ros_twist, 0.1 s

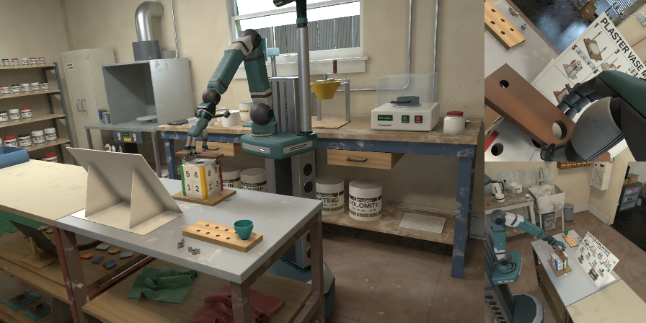R 488 118 1007, 3 -6 -100, 95 32 1, 45, tips 15 14 125, 24 74 125, 7 75 125. Base. Camera 1182 1421 1346, -55 -79 -26, -81 59 -8

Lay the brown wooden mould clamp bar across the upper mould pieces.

twist: {linear: {x: 0.000, y: -0.003, z: -0.041}, angular: {x: 0.00, y: 0.00, z: 0.00}}
gripper: {position: 0.031}
thumb: {thumb_x: 0.000, thumb_y: 0.000, thumb_z: 0.000}
index: {index_x: 0.000, index_y: 0.000, index_z: 0.000}
middle: {middle_x: 0.000, middle_y: 0.000, middle_z: 0.000}
cmd_vel: {linear: {x: 0.000, y: 0.000}, angular: {z: 0.00}}
